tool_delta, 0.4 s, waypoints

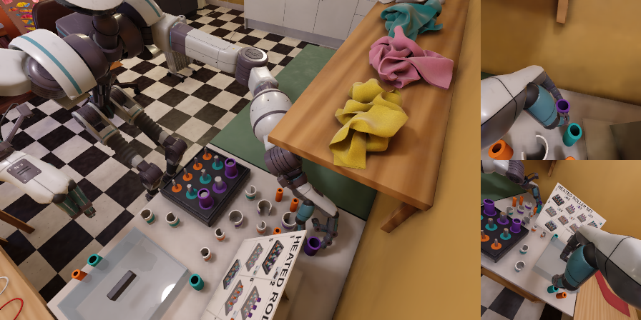R -397 479 254, 0 100 -1, 87 -1 -50, 29, tips 21 24 153, 22 91 155, 9 55 92. L 189 663 229, -11 77 -63, -98 0 18, 19, tips 22 -29 153, 23 -82 155, 9 -54 92. Base. Camera 722, -3 78 62, 100 3 0

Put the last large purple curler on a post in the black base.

R500500500500500500501t500499500i500500500m500500500 L506503487500493500484t501487497i502512498m500501493 B500500500
